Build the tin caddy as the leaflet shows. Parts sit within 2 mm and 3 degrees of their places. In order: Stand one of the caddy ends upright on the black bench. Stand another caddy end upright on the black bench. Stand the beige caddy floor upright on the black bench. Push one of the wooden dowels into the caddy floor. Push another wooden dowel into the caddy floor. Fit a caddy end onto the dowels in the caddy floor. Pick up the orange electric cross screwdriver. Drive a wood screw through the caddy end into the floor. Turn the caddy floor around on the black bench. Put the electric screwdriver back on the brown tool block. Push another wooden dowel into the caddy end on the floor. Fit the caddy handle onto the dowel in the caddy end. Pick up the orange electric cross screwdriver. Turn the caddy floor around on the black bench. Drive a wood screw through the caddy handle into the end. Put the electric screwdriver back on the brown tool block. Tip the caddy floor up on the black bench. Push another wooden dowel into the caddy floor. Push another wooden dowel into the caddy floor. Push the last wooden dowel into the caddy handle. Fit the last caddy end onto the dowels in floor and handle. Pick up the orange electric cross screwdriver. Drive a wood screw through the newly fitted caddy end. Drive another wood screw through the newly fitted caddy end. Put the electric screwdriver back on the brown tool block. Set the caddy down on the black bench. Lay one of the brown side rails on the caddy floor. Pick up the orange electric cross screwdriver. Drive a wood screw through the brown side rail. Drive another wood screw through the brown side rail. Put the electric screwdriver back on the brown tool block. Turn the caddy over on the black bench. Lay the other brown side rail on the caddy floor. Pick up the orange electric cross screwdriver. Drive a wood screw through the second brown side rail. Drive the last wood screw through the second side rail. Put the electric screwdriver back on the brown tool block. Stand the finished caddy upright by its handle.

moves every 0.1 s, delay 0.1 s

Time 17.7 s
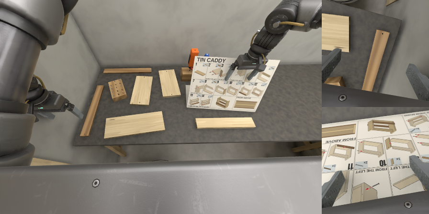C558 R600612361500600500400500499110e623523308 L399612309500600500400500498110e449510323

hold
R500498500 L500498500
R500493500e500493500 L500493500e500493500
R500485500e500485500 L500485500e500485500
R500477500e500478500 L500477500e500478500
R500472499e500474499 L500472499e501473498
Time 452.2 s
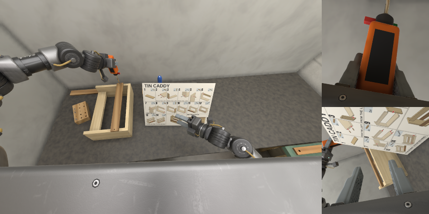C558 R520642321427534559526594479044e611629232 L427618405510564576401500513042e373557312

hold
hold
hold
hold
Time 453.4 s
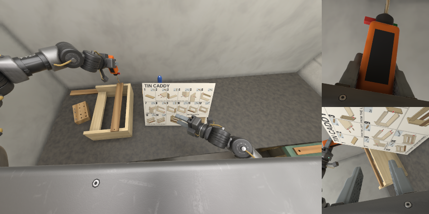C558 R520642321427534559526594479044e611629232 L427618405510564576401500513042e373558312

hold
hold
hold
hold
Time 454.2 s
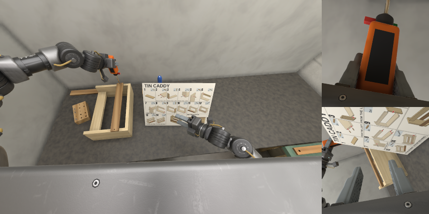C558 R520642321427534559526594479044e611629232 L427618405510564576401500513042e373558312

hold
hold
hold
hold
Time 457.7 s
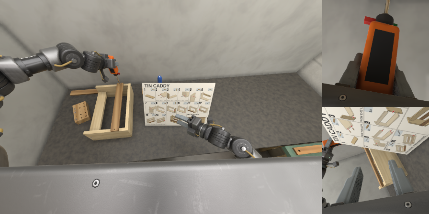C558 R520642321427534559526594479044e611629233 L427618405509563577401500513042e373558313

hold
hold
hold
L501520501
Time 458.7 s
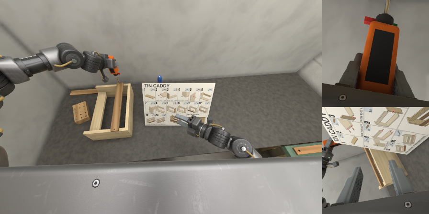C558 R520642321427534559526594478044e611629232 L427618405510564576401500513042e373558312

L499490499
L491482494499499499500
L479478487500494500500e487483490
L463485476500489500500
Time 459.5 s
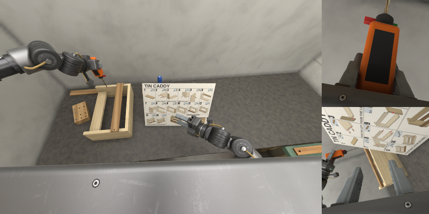C558 R521643321427534559526594478044e611629231 L402614390494565576400501491042e359554297

L440513464500483500500e476500465
L440513463500483501500e478501465
L441515464500483501500e481504466
L442517464500483500500e483504466
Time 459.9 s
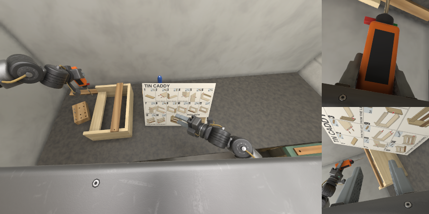C558 R520643321427534559526594478044e611629231 L377619376476564572405500468042e349555283

L441518464500483500500e484503466
L442519464500484500500e487501467
L446519466499485500500
L457521472499488500500
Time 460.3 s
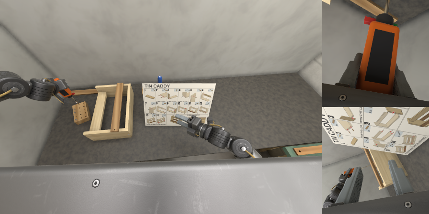C558 R521643321427534559526594478044e611629231 L354627362460565565415500448042e343556270

L471524481500492500500
L486522491500496500500
L495517497500498501500
L501508500
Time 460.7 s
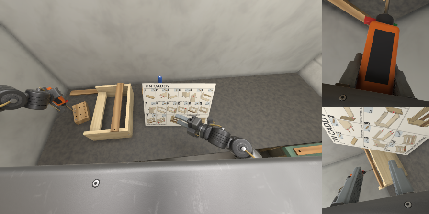C558 R521643321427534559526594478044e611629231 L346636357455565562419500441042e343558267

hold
hold
hold
L501501500
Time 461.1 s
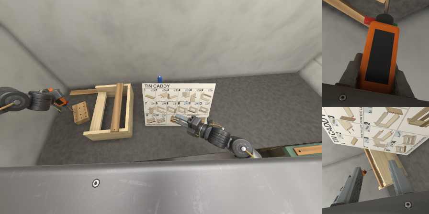C558 R521643321427534559526594478044e611629231 L346637357455565562419500441042e343559267

L500503501
L500505501
L501505501
L501505500
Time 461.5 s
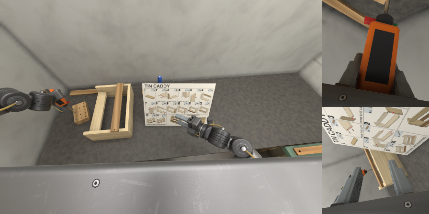C558 R521643321427534559526594478044e611629231 L346639358455565562419500441042e343560268

L500504499
L500504499
hold
hold
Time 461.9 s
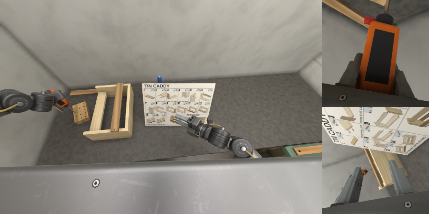C558 R520643321427534559526594478044e611629231 L346639358455564562419500441042e343560268

hold
hold
hold
hold
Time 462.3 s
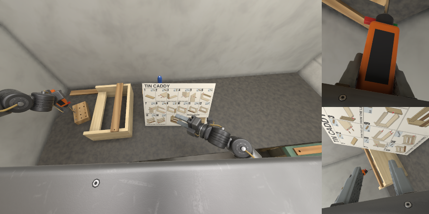C558 R520643321427534559526594478044e611629231 L346639358455564562419500441042e343560268

hold
hold
hold
hold
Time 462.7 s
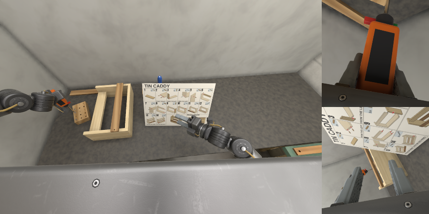C558 R520643321427534559526594478044e611629231 L346639358455564562419500441042e343560268

hold
hold
hold
L499500500
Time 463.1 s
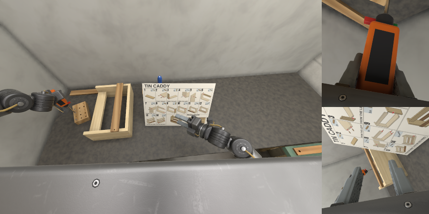C558 R520643321427534559526594478044e611629231 L346639358455564562419500441042e343560268

L499497499
L499489500
L500481500
L503472500500501500500
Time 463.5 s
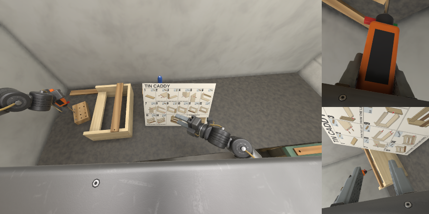C558 R521643321427534559526594478044e611629231 L346636358455565562419500441042e343559267

L509466502499504499500
L525466506496513498500
L542467511492522497500
L554466511491528497500e502484506
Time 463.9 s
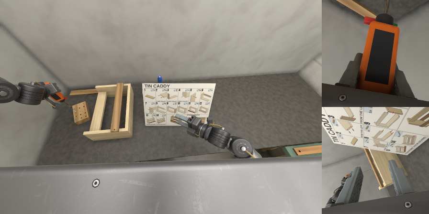C558 R521643321427534559526594478044e611629231 L355624360467569564411499455042e342554266

L558462510491531497500e502482508
L559459505492532498500
L559457501493533498500
L560458496494535498500
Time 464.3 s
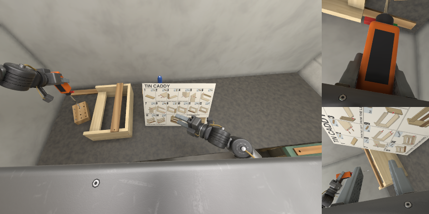C558 R520643321427534559526594478044e611629231 L377608362497577564400499497042e343548269

L561460493495537498500
L562463488496538498500
L561466482497539498500e505486511
L559470476498541498500e505487510
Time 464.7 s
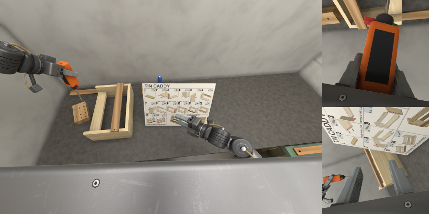C558 R521643321427534559526594478044e611629231 L401594357529580552411502546042e344543272

L555475472499541497500e505490510
L551481467499541496500e504493509
L547486463500541495500e503496508
L541493460501540495500e504499508
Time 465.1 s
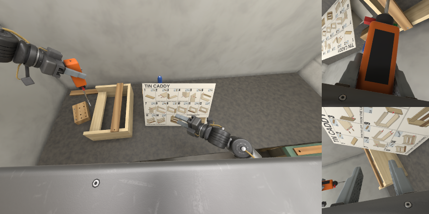C558 R521643321427534559526594478044e611629231 L423585342557578524455506589042e346539276

L537498457502540494500e504502508
L533506453503540492500e502504505
L528513450502539491500
L521525450502538490500
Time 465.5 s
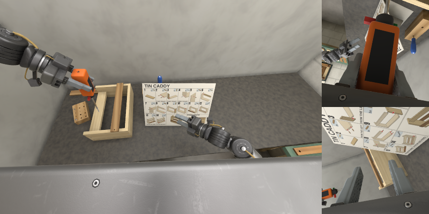C558 R521643321427534559526594478044e611629231 L434588326568573496500505600042e347541278

L516535452502535490500
L510540462501527491500
L506537475501518494500
L502529487500510497500
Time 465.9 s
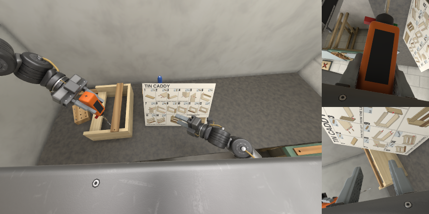C558 R521643321427534559526594478044e611629231 L438602311570565471538501592042e348548282

L501519495
L500509499
hold
hold
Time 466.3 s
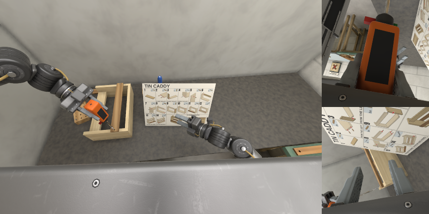C558 R521643321427534559526594478044e611629231 L438608309570564468541501591042e349550283

hold
L500501500
L501503500
L501505500501500501500
L501505500
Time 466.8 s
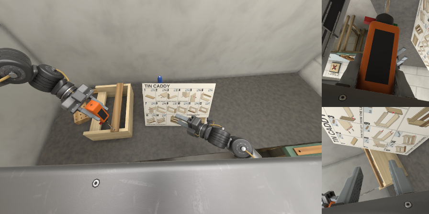C558 R521643321427534559526594478044e611629231 L439609309569565468541500591042e349551283

L500505500
L500504500
L500502500
hold
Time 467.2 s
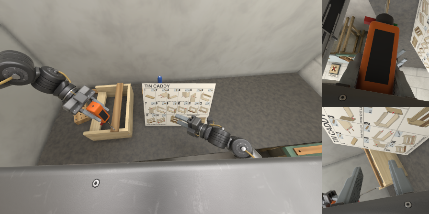C558 R521643321427534559526594478044e611629231 L439611309569565469541500591042e349552283

hold
L500502500
L500504500
L500504500
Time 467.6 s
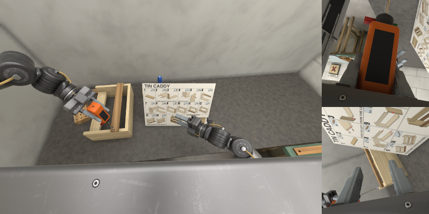C558 R521643321427534559526594478044e611629231 L439612309569565469541500591042e349552284

hold
L500500500
L500500499
hold
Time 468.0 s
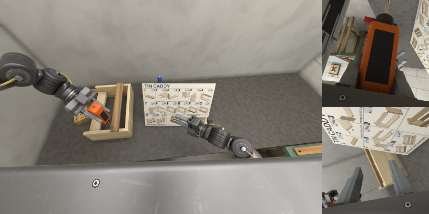C558 R521643321427534559526594478044e611629231 L439613309569565469541500591042e349552284

L500500500
hold
L500501500
hold
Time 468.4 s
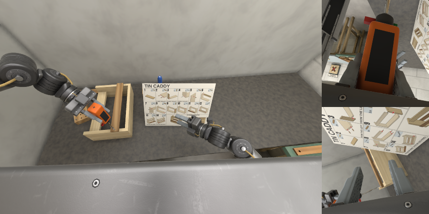C558 R521643321427534559526594478044e611629231 L439613309569565469541500591042e349552284

L500501500
hold
L500501500
L500502500
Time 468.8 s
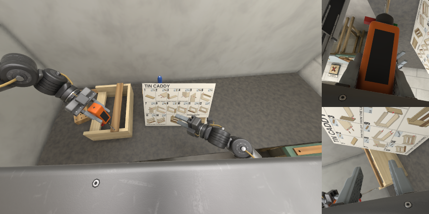C558 R520643321427534559526594478044e611629231 L439613309569565469541500591042e349553284

hold
hold
L500503500
hold
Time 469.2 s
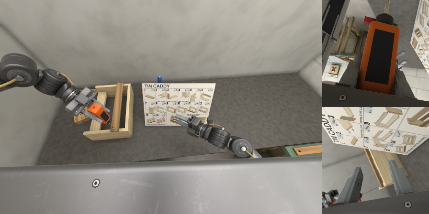C558 R520643321427534559526594478044e611629231 L439613310569565469541500591042e349553284

L499504500500500500500
hold
hold
L499505500
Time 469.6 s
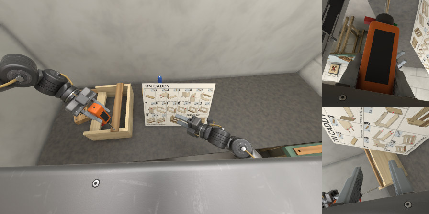C558 R520643321427534559526594478044e611629231 L439613310570565469541500591042e349553284

hold
L500505500
L500505500
hold
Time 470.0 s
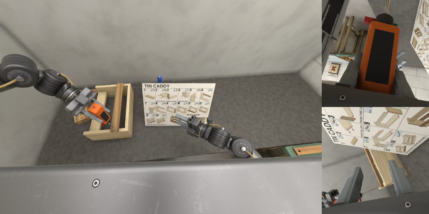C558 R520643321427534559526594478044e611629231 L439613310570565469541500591042e349553284

L499506500
hold
hold
hold
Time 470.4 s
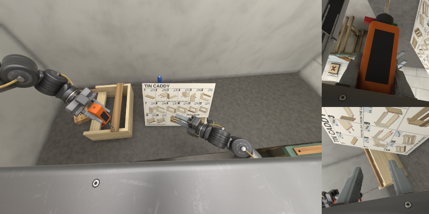C558 R520643321427534559526594478044e610629231 L438614310570565469541500591042e349553284

hold
hold
hold
hold
